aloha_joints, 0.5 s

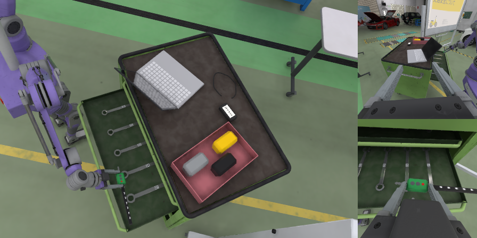R joints 97 50 149 47 83 -82, 58 -746 816, 65 -20 -74, -30 -96 0, 59. L joints 18 17 95 72 103 87, 502 113 1222, 6 -95 -31, -99 -9 10, 80. Torso joints 323. Camera -32 -1056 2209, 34 27 -90, 81 -56 14
[0.320, 0.301, 1.660, 1.256, 1.790, 1.513, 1.00, 1.693, 0.878, 2.609, 0.819, 1.457, -1.432, 0.74, 0.323]

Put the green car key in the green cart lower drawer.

[0.321, 0.302, 1.660, 1.256, 1.790, 1.512, 1.00, 1.701, 1.147, 2.781, 0.812, 1.471, -1.448, 0.62, 0.323]
